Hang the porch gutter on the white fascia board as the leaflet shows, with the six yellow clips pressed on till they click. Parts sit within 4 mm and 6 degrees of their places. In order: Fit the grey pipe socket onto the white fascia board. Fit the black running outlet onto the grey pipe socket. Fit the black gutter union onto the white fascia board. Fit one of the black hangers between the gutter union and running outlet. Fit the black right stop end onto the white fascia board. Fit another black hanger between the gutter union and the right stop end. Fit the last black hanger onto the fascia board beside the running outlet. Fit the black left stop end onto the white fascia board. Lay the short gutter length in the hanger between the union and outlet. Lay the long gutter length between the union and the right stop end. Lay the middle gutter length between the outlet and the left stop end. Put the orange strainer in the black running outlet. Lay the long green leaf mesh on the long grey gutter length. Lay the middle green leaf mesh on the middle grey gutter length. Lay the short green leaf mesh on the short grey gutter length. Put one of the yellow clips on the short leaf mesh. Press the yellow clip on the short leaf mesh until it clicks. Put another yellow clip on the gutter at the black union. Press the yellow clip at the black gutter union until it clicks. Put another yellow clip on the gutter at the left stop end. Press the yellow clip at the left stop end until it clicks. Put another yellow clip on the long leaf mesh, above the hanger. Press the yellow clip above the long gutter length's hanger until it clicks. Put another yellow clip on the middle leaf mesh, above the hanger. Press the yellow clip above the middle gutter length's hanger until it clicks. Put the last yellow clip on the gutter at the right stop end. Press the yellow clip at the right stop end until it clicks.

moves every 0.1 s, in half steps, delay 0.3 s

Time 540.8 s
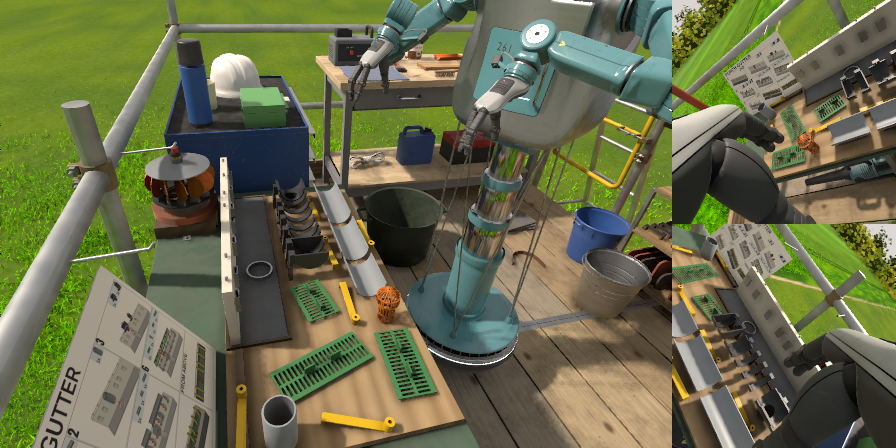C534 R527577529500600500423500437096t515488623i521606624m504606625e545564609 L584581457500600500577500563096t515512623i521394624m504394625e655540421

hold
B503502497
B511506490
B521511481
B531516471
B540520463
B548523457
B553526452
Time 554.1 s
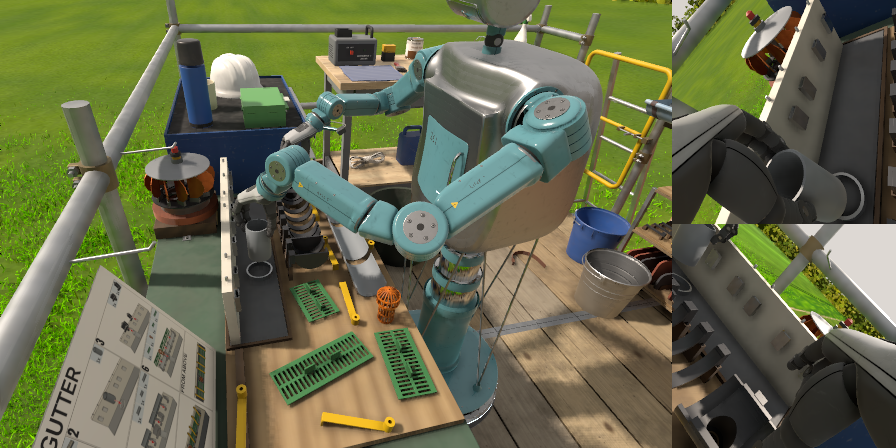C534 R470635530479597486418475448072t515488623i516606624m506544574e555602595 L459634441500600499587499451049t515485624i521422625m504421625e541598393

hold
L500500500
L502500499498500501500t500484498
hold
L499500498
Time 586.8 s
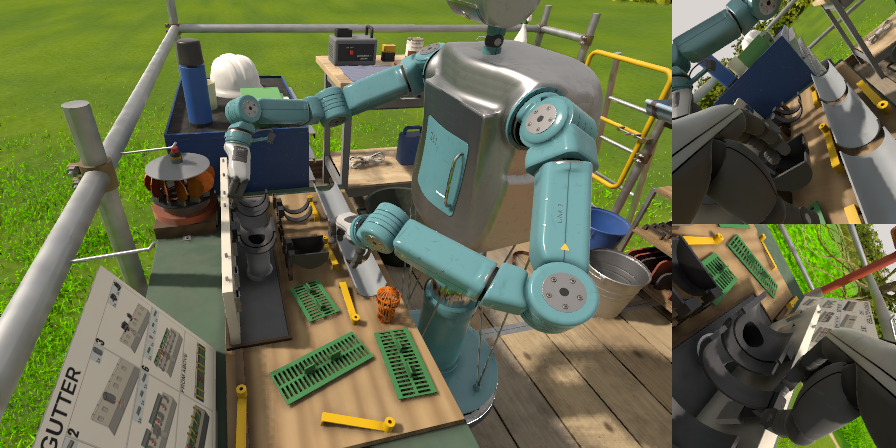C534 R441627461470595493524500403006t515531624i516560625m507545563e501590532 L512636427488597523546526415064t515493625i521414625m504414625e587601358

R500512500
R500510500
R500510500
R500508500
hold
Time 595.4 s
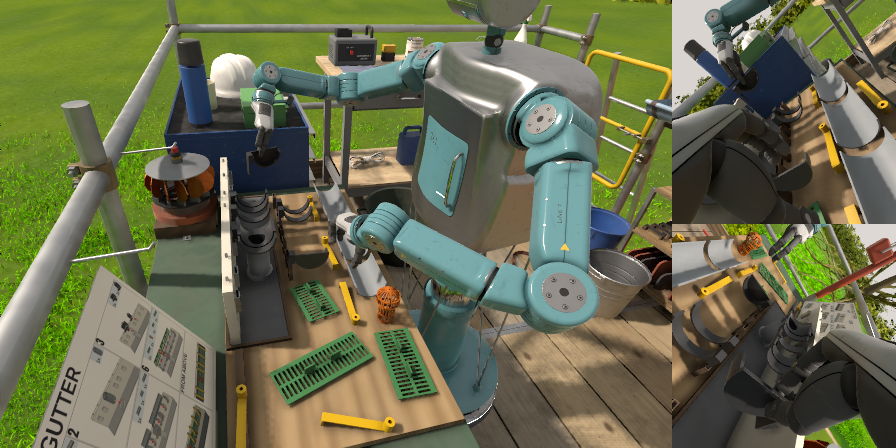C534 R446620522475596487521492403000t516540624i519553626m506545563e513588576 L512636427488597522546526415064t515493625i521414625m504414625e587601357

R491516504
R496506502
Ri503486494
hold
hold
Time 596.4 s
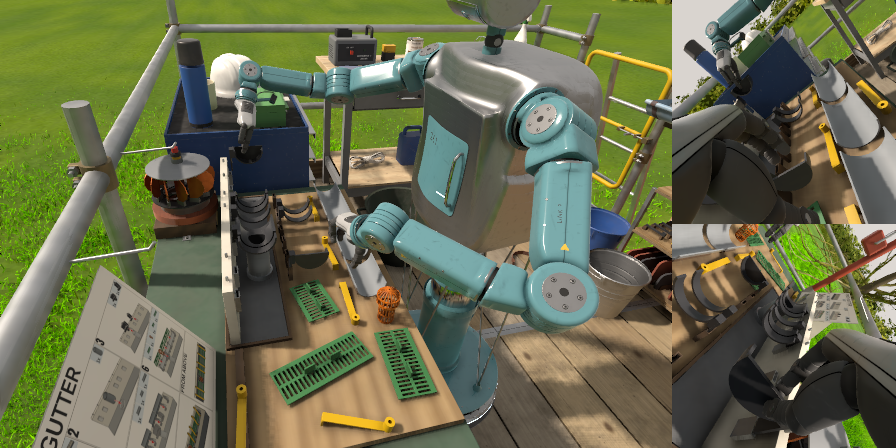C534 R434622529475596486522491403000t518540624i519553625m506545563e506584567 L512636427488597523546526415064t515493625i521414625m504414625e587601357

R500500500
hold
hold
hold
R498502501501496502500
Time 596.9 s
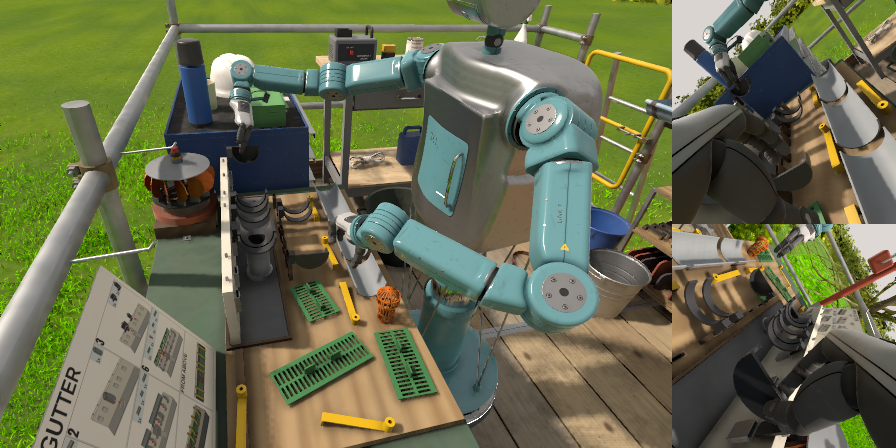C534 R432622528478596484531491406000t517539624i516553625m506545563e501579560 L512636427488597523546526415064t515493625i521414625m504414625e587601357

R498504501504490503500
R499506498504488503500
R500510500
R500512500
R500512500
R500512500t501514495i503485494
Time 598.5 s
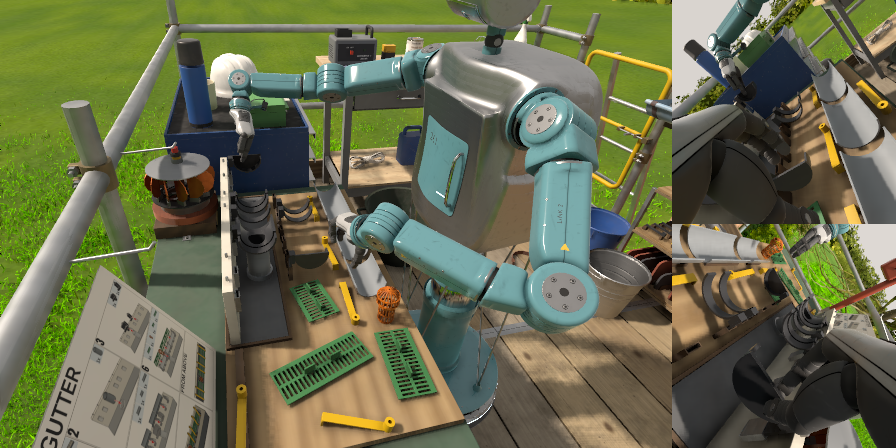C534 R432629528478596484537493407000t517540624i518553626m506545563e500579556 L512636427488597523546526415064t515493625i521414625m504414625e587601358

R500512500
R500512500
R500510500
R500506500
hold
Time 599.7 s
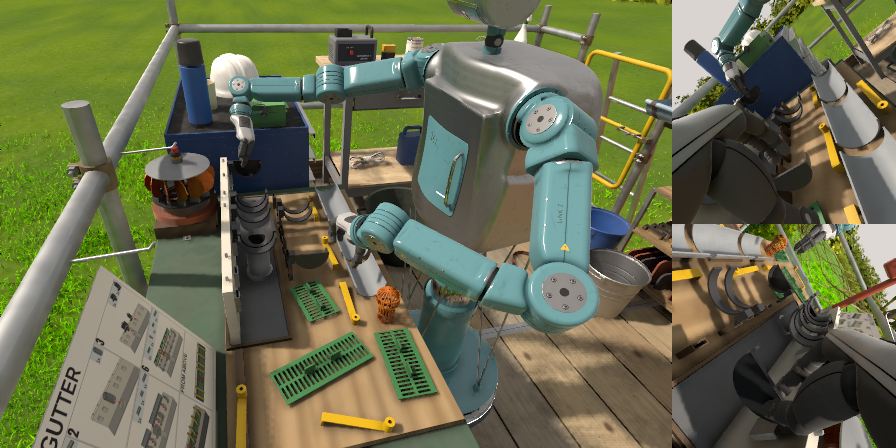C534 R432633528478596484537493407000t517539624i518554626m506545563e499579554 L512636427488597523546526415064t515493625i521414625m504414625e587601358

R500476500t499493500i499507500m500499502
R503460496t499488500i499512499m500499506
R515460484500502500500t499490500i498511499m500499508
R528470471499504503500t499493500i498507500m500499507
R536476463500504504500m500500505e535532554
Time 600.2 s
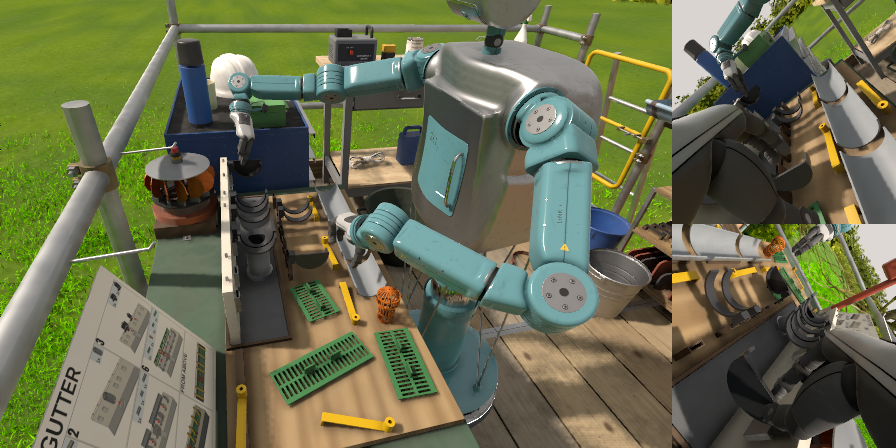C534 R432630528478596484537493408003t517534624i518560626m506544564e500579555 L512636427488597523546526415064t515493625i521414625m504414625e587601358

R548488451500504504500
R563504432500506504500
R572518424500506504500m500501502
R572524424500506504500
R571532426501506506500
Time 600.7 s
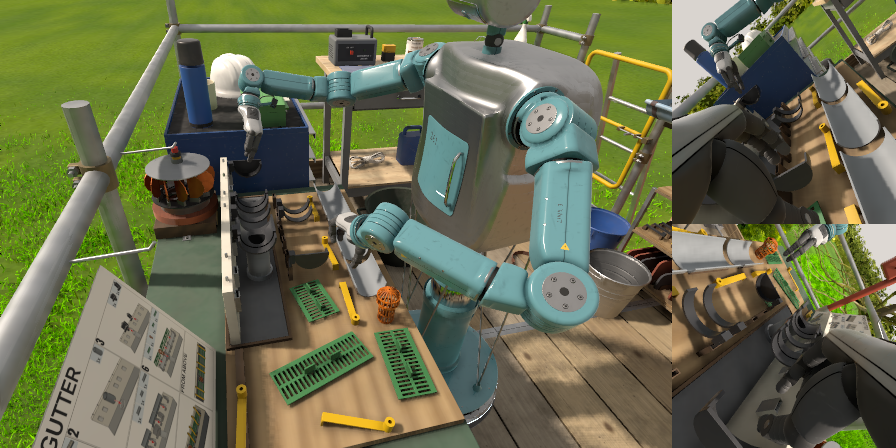C534 R441624519474596486534495406016t516525624i515569626m506543573e507586567 L512636427488597523546526415064t515493625i521414625m504414625e587601358

R569536427501506506500
R563538432500506504500
R554538441500504504500
R538538460501504502500
R521534479501502502500
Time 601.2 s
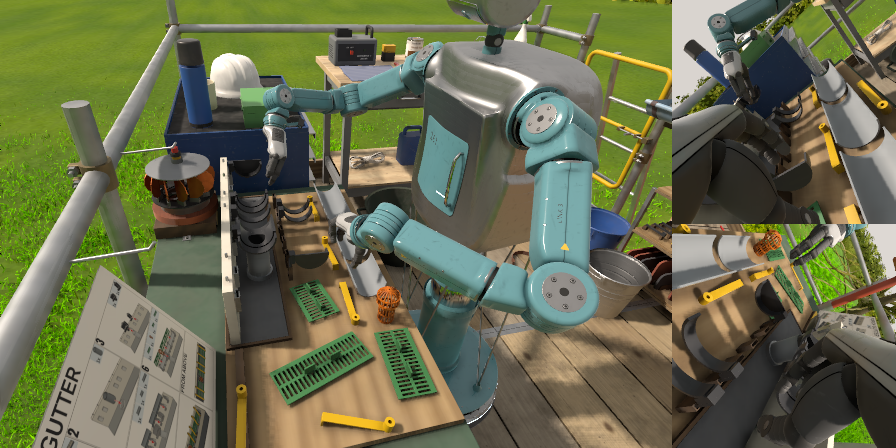C534 R460632499468594489528499404017t516525624i515569626m506544574e516596573 L512636427488597523546526415064t515493625i521414625m504414625e587601358

R507524492
hold
hold
hold
R502516499
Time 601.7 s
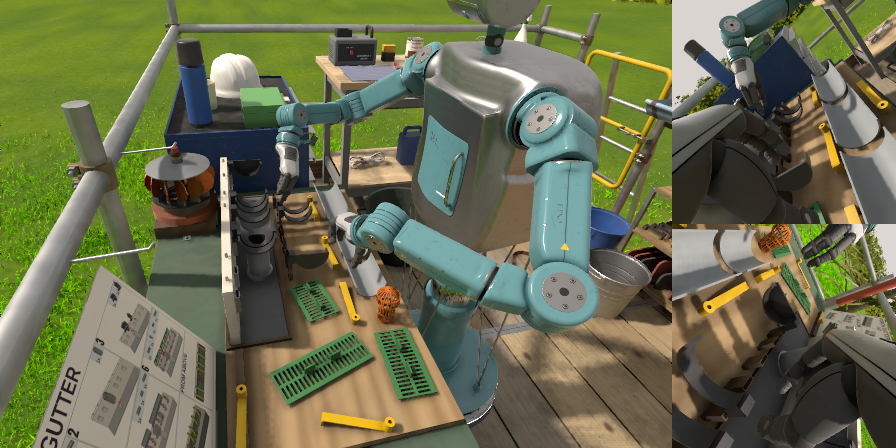C534 R467640492466594491526500403017t516525624i515569626m506544574e520602572 L512636427488597523546526415064t515493625i521414625m504414625e587601358

R502530499500502500500
R503538501
R500536500
R500532500
R500524500
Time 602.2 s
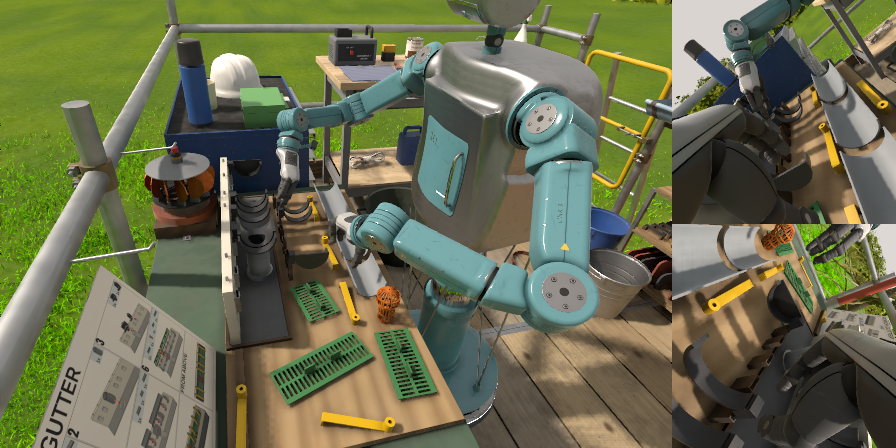C534 R467644491466594491525500403017t516525624i515569626m506544574e520603571 L512636427488597523546526415064t515493625i521414625m504414625e587601358

R500514500
hold
hold
hold
Rt500504501i500494500
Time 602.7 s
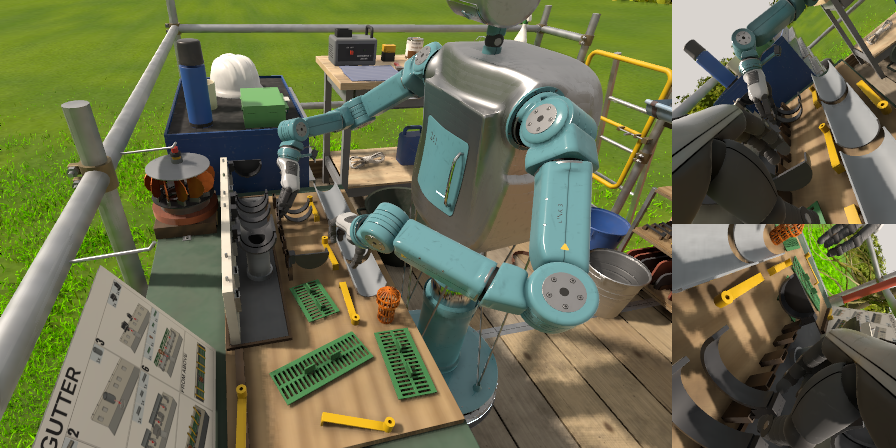C534 R467650491466594491525500403017t516525624i515569626m506544574e522606571 L512636427488597523546526415064t515493625i521414625m504414625e587601358

R499502503
Rt500505500i500494500
Rt499506500i500494500
R500500500t499505500i500494500
Rt500501499i500497499
Rt501507498i501491497m500500499
Rt502514495i503485494m500500497
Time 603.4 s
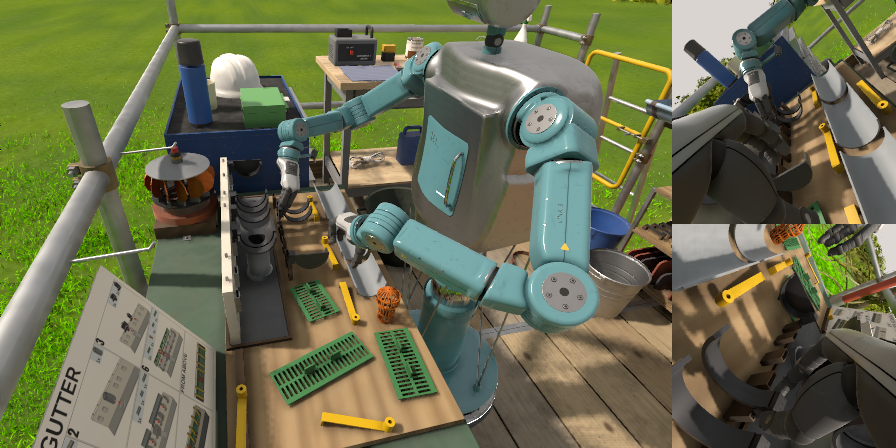C534 R467650492466594491525500403009t515530625i515563626m506544574e522606571 L512636427488597523546526415064t515493625i521414625m504414625e587601358

Rt502519494i503481493
Rm500500497
Rm500500497
Rm500500497
Rm500500497
R500488500
R500468500m500500497
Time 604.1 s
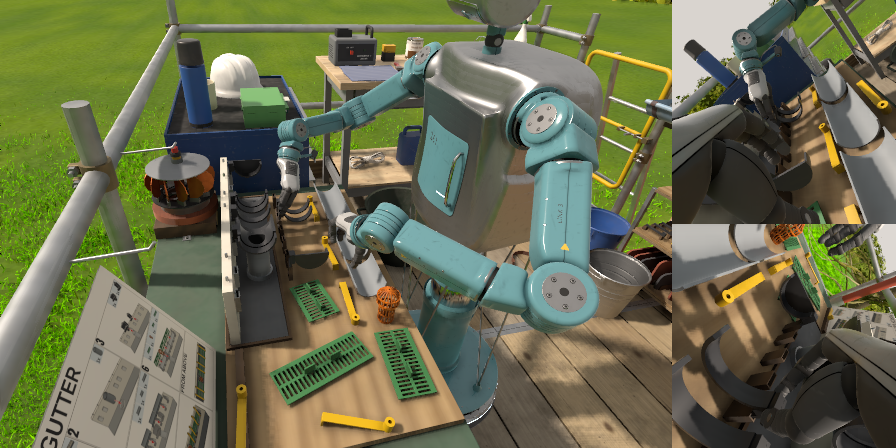C534 R467651492466594491525500403006t515531624i515560625m506544570e522606571 L512636427488597523546526415064t515493625i521414625m504414625e587601358

R503446501
R508432503
R498426510m500500497
R473424522
R445428528
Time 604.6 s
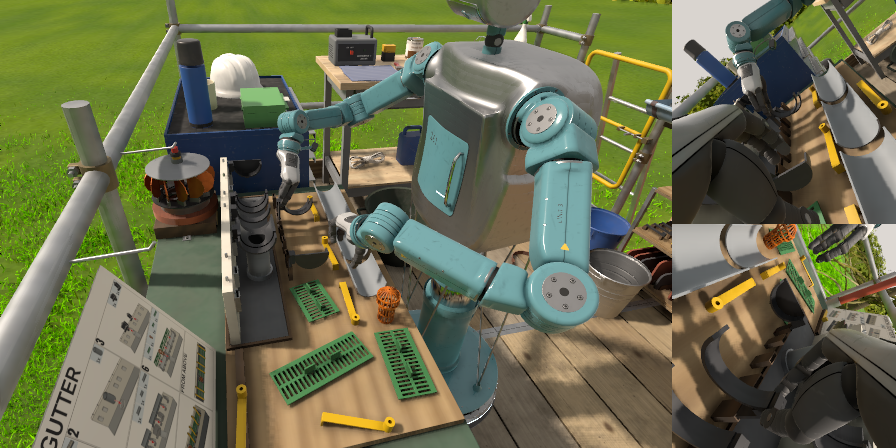C534 R467642492466594491525500403006t515531624i515560625m507544566e521604572 L512636427488597523546526415064t515493625i521414625m504414625e587601358

R422438526
R406448520501500497500
R400456519
R404466517502500499500
R411476513
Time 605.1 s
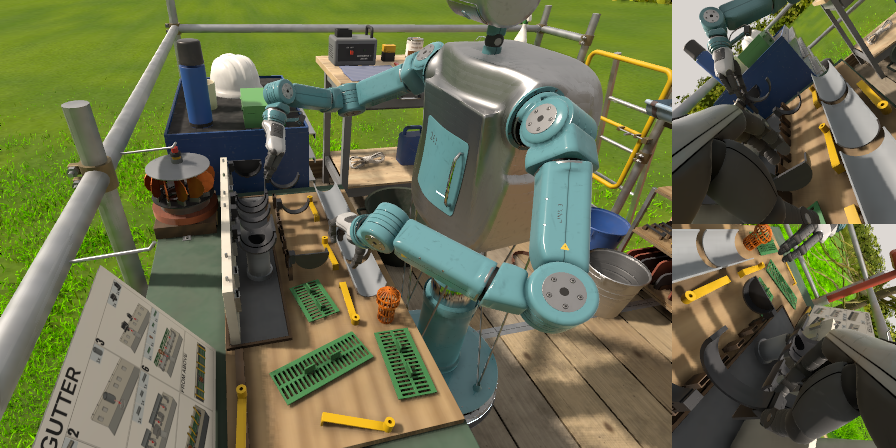C534 R455624498466594491525499403006t515531624i515560625m507544563e514596571 L512636427488597522546526415064t515493625i521414625m504414625e587601358

R432490510
R461510505
R484518503
hold
R500504500
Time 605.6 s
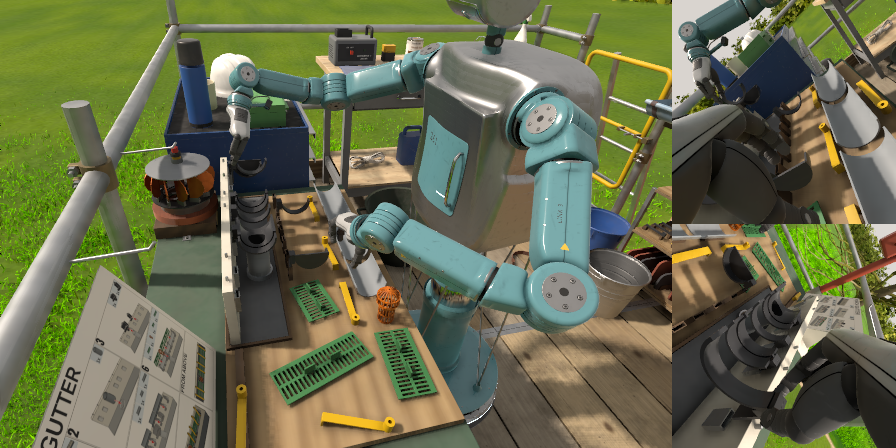C534 R433618501468594491525500403006t515531624i515560625m507544563e502585557 L512636427488597522546526415064t515493625i521414625m504414625e587601358

hold
hold
R498500501
R496504497503500496500
R494506496504500494500
R496510495504500494500
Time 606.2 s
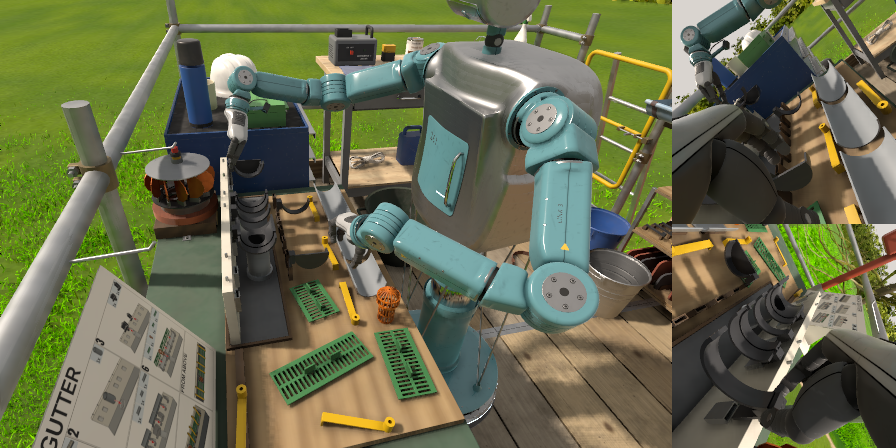C534 R432620502467594492525500403006t515531624i515560625m507544563e502586555 L512636427488597523546526415064t515493625i521414625m504414625e587601358

R497510499
R500512500
R500512500
R500512500
R500510500
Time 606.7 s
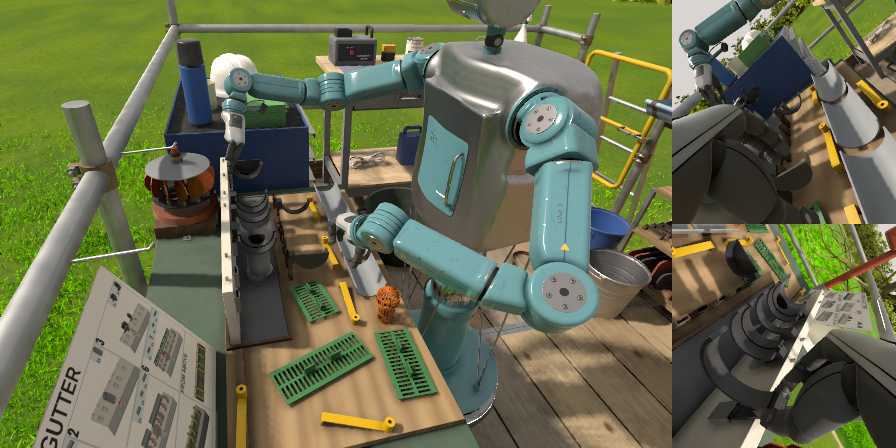C534 R431622501471595494525501403006t515531624i515560625m507544563e500584552 L512636427488597523546526415064t515493625i521414625m504414625e587601358

R500512500
R500512500
R500512500
R500512500
R500512500
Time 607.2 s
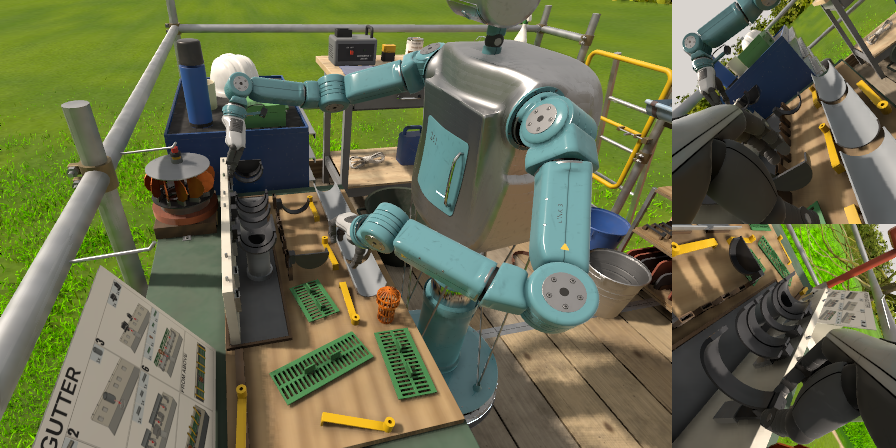C534 R431625501471595494525501403006t515531624i515560625m507544563e501585551 L512636427488597523546526415064t515493625i521414625m504414625e587601358

R500512500
R500510500
R500510500
R500512500
R500512500
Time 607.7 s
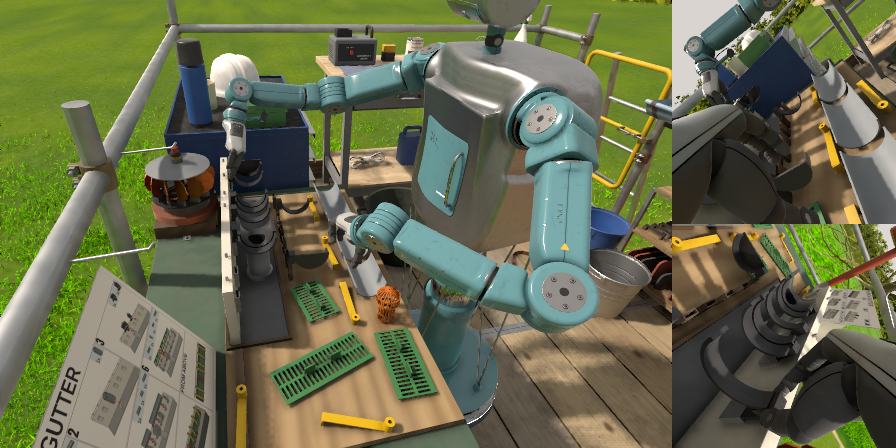C534 R431628501471595494525501403006t515531624i515560625m507544563e501587551 L512636427488597523546526415064t515493625i521414625m504414625e587601358

R500510500
R500510500
hold
hold
Rt501512496i502489496
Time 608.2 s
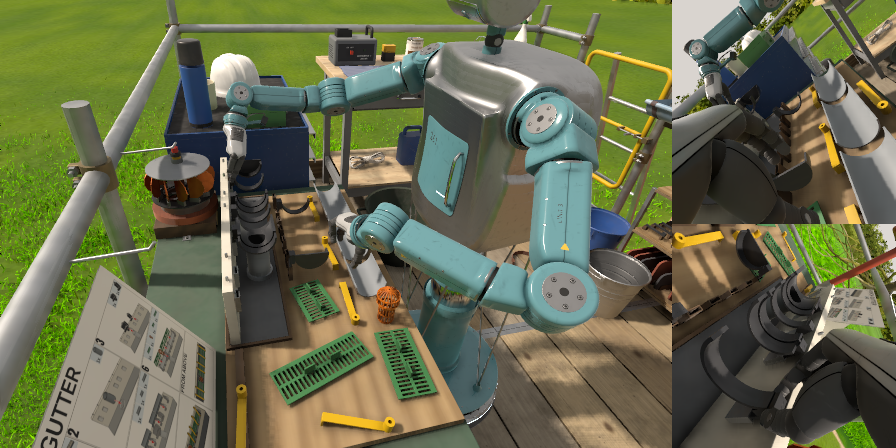C534 R431631501471595494525501403006t515531624i515560625m507544563e501588550 L512636427488597523546526415064t515493625i521414625m504414625e587601358

R500502500t500503499i500497499
R500500500t500499500i500501500
Rt500499500i500501500
R500498500t500498500i500502500
R500494500t500498500i500502500
R500478500t500494500i500507500m500500502
R507464501t500496500i500506500m500499505
R538466506498500501500t500498500m500499504e517508554
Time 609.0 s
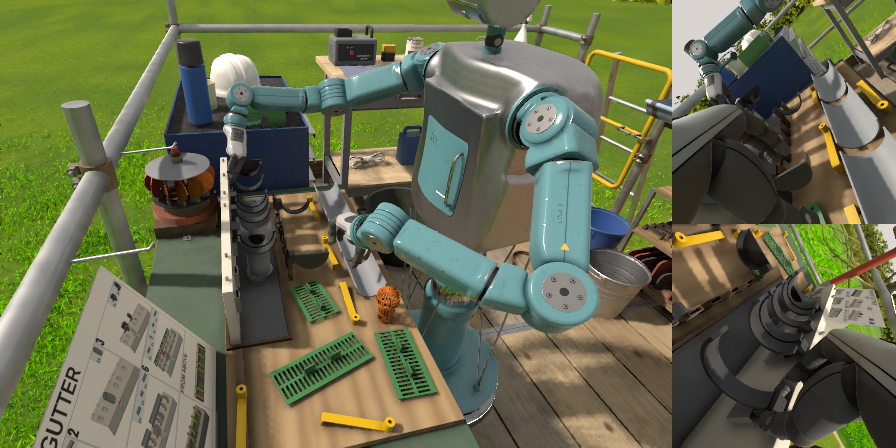C534 R431631501471595494525501403010t515528624i515563626m507544563e501588550 L512636427488597523546526415064t515493625i521414625m504414625e587601358

R575482513499500503500m500499507e539526588
R596500516499500503500m500500506
R602508514496500502500
R600522510496500502500
R591532505496498502500m500500502
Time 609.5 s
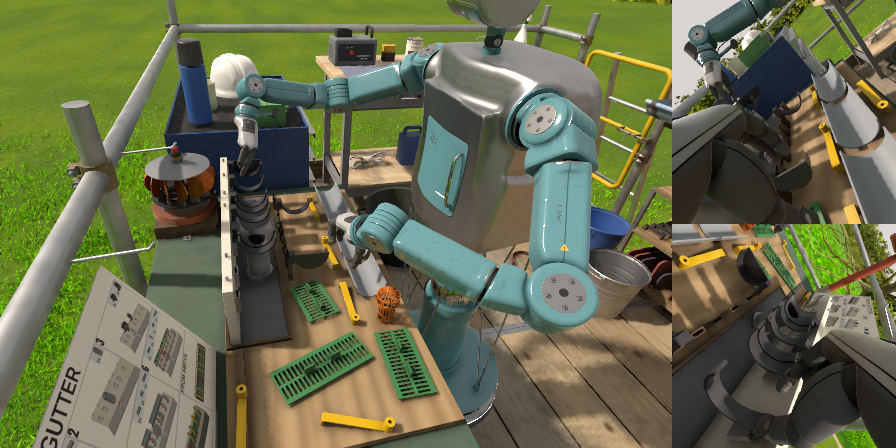C534 R441625503469595494525502403016t515525624i515569626m507543570e505589561 L512636427488597523546526415064t515493625i521414625m504414625e587601357

R567546497496498502500
R539554488
R515550489498500501500
R503538492
R499522498
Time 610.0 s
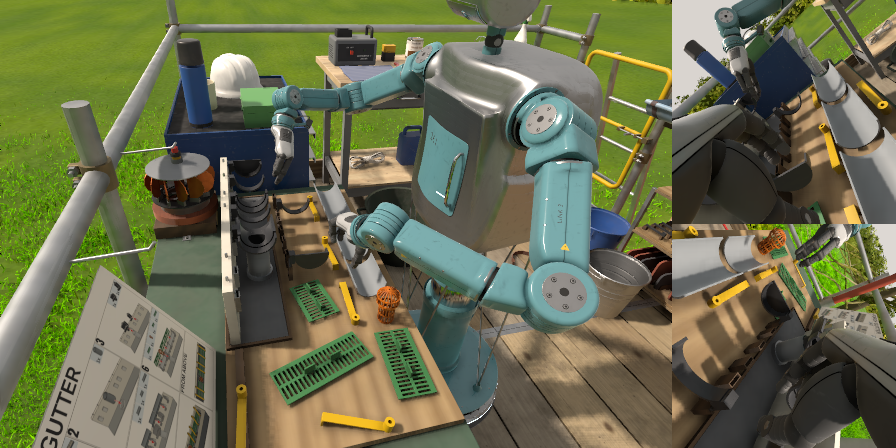C534 R463633504467594491525500403017t515525624i515569626m507543574e520596578 L512636427488597523546526415064t515493625i521414625m504414625e587601357

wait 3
Li500499500
Lt500504500i501494501m501497500
Lt500511500i502487500m501490500
Lt500517499i502487500m502484500
Lt500515498i502487498m502484500
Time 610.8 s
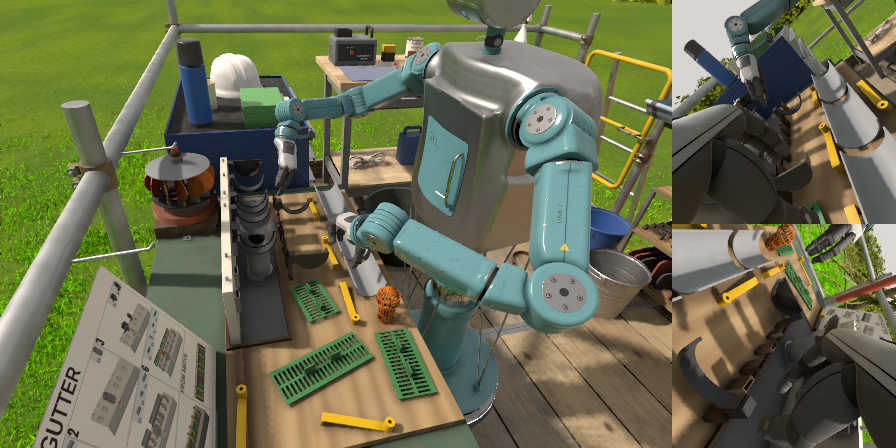C534 R464640502466594491525499403017t515525624i515569626m507543575e522599578 L512636427488597523546526415064t515493625i521414625m504414625e587601357

Lm501489499
hold
Lm500498500
hold
hold
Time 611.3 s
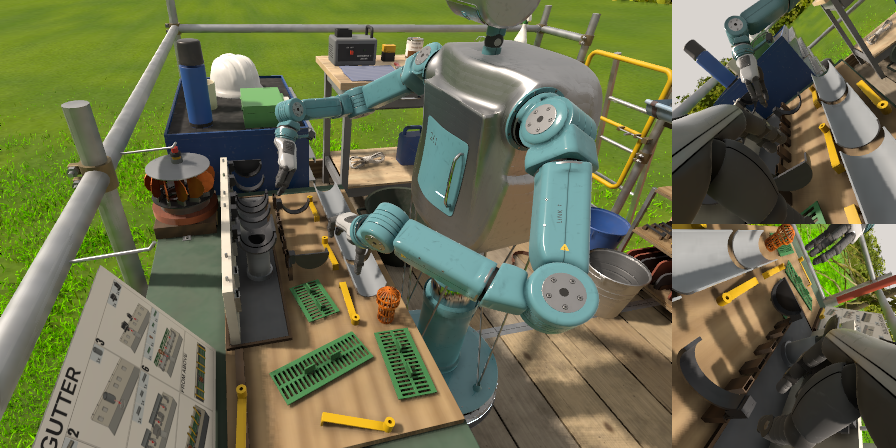C534 R464640502466594491525499403017t515525624i515569626m507543574e522599578 L512636427488597523546526415096t515511623i524396625m506395626e587601357

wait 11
R500516500501500502500 Lt500490502i500507501m500505500
R500530500 Lt500485502i500513501m500510500
R500538500501500502500 Lt500484501i500514501m500511500
R500536500 Lt500489500i500511500m500512500
R500532500 Lt500490500i500511500m500512500
R501524502 Lt500488500i500511500m500512500
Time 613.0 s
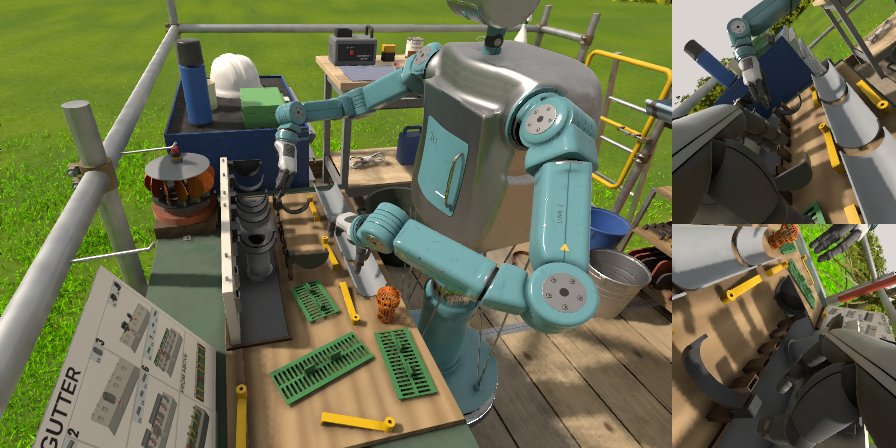C534 R464643502466593491525500403017t515525624i515569626m507543575e523600578 L512636427488597523546526415088t515504624i524402626m506398625e587601357

R500514500 Lt500487500i500511500m500512500
R500504500 Lt500490500i500512500m500512500
Lt500491500i500512500m500512500
Lt500491500i500513500m500512500
R500500500 Lt500490500i500506500m500512500
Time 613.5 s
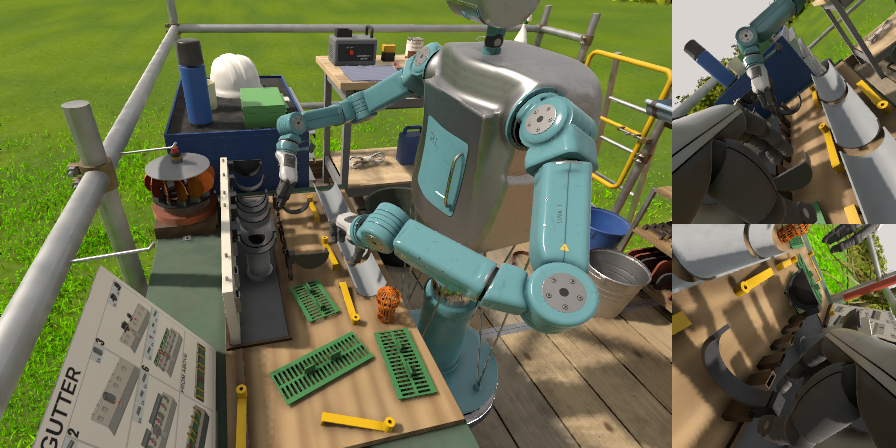C534 R464650502465593491525500403017t515525624i515569626m507543575e524603577 L512636427488597523546526415051t515484625i524421626m506417626e587601357

Lt500496500i500505500m500506500
Lt500498500
Rt500503500i500497500 Lt501495499i499504499m500502499
R500502500t500505500i500495500 Lt500498499i500502499
Rt500505500i500495500 Lt500499500i500500499m500502500
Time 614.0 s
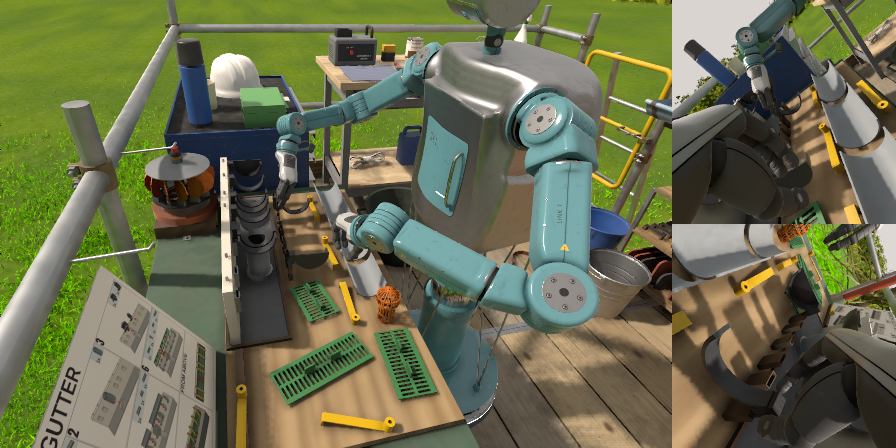C534 R464650503465593491525500403017t515525624i515569626m507543575e524603577 L512636427488597523546526415021t515471625i524435626m506435626e587601357

R500502500t500504500i500494500 Li500499500
Rt500504500i500494500
Rt500504500i500494500
Rt500503499i500495499m500500499
Rt501510497i502489496m500500497
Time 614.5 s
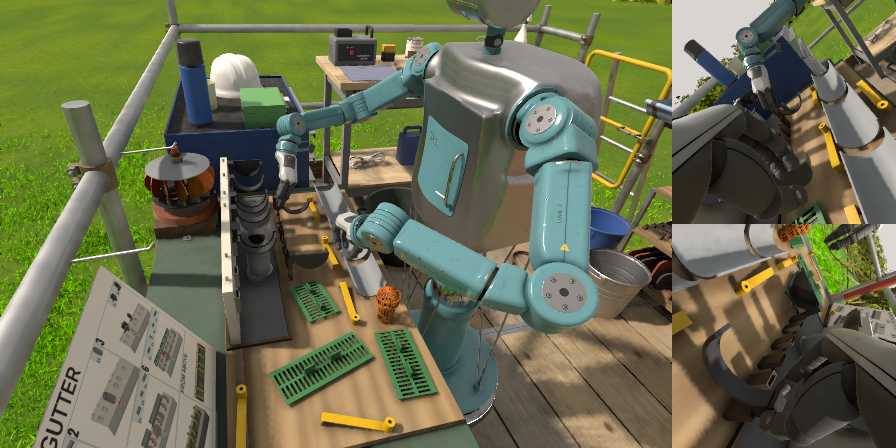C534 R464650502465593491525500403009t515530624i516564626m507543575e524603577 L512636427488597523546526415017t515470624i524438625m506437625e587601357

Rt502517494i503483493
Rt502518494i503483493m500500497
Rt502519494i503482494m500500497
Rm500500497
Rm500500497
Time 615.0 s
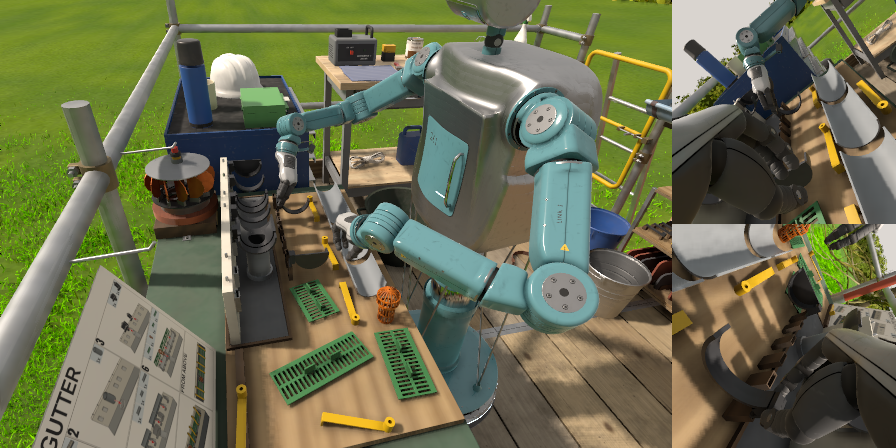C534 R464651502465593491525500403006t515531624i515561625m507543572e524603576 L512636427488597523546526415017t515470625i523437625m506437625e587601357

Ri503482493m500500497
R500488500
R500468500m500500497
R500442500
R500424500m500500497
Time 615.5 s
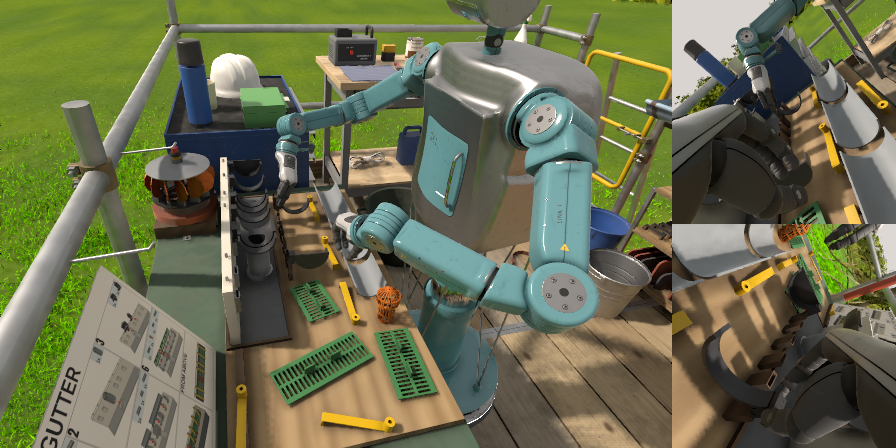C534 R464650502465593491525500403006t515532624i515561626m507544567e524603576 L512636427488597523546526415017t515470625i523437625m506437625e587601357

R506410490
R516402477501500497500
R522404458m500501499
R525416435
R511434417
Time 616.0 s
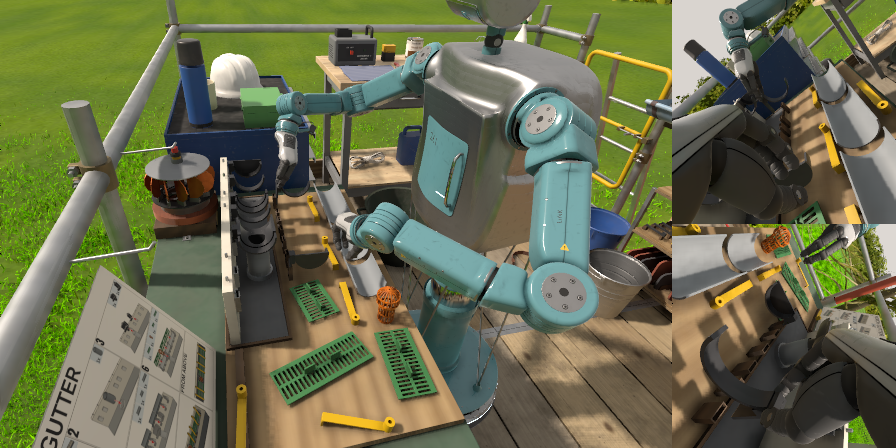C534 R465632501465593491525500403006t515531624i515561625m507544564e521598578 L512636427488597523546526415017t515470625i523437625m506437625e587601357

R490450405499500498500
R468462400
R453474401501500497500
R446480404
R440484407
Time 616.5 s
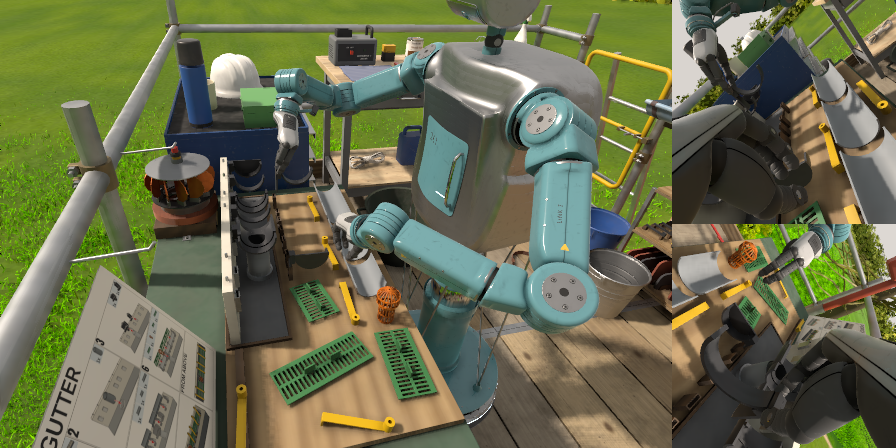C534 R467614481467594492525500403006t515531624i515561625m507545563e510594566 L512636427488597522546525415017t515470625i523437625m506437625e587601357

R440488411
R445492417498500501500
R456494430
R469496444500500500500
R483498464
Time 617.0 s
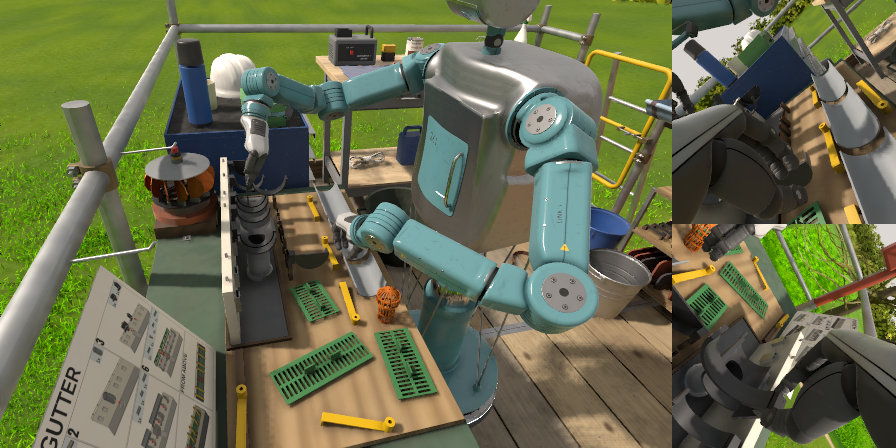C534 R452609457468594492525501403006t515531624i515561625m507545563e499587538 L512636427488597522546525415017t515470625i523437625m506437625e587601357

R492500484
hold
hold
hold
B500501500
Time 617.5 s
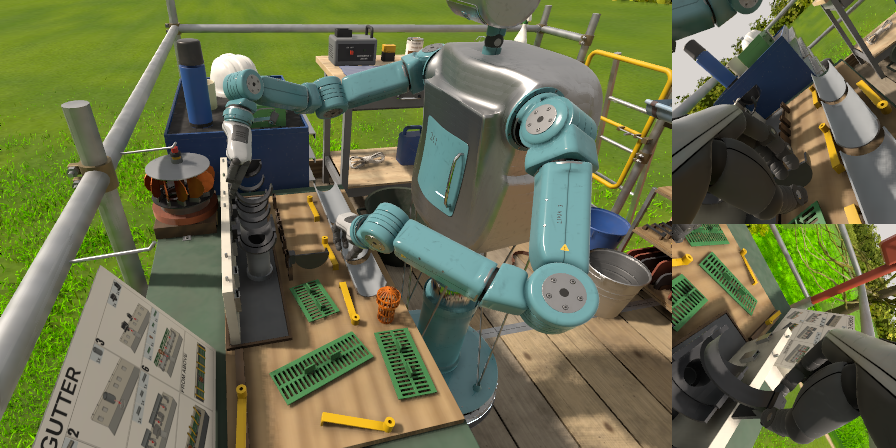C534 R446608446469595493525501403006t515531624i515561625m507545563e498580523 L512636427488597523546526415017t515470625i523437625m506437625e587601357

B500509500
B500523500
B500538500
B501548501
B501552501
B501550500
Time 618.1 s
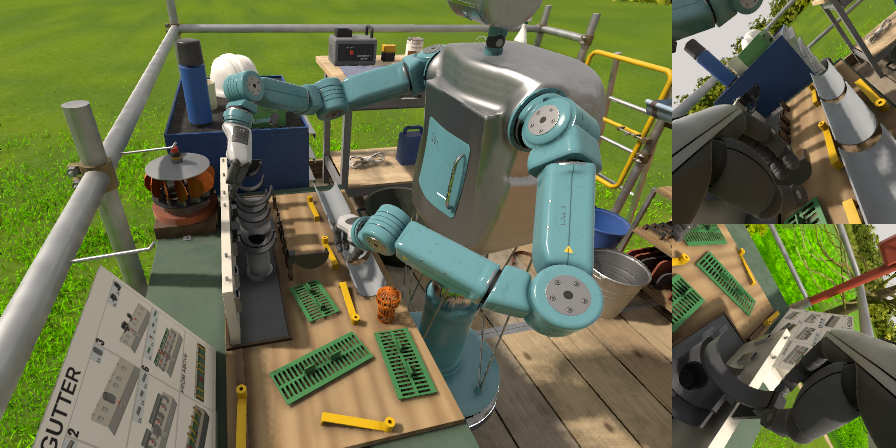C534 R447608443468595492525500403006t515531624i515561625m507545563e499580519 L513636423488597522546525415017t515470625i523437625m506437625e588601353

B500541499
B500528500
B500512500
hold
hold
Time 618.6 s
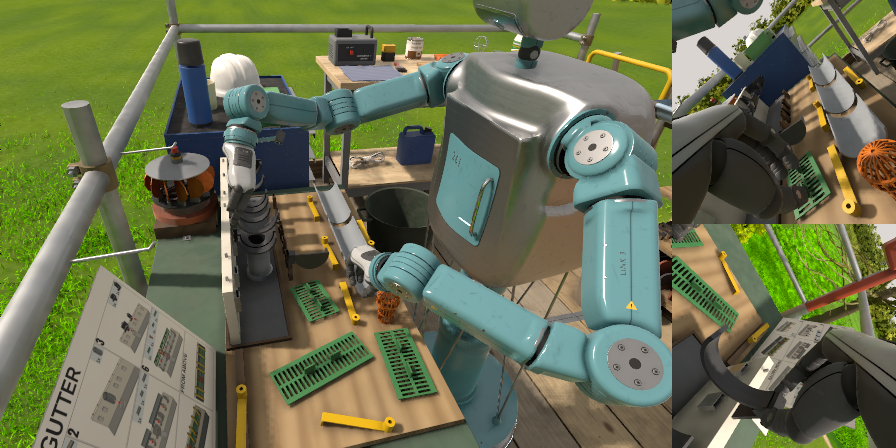C534 R454608416468595493525501403006t515531624i515561625m507545563e506580493 L520636396488597523546526415017t515470625i523437625m506437625e595601327

hold
hold
hold
hold
R523506507
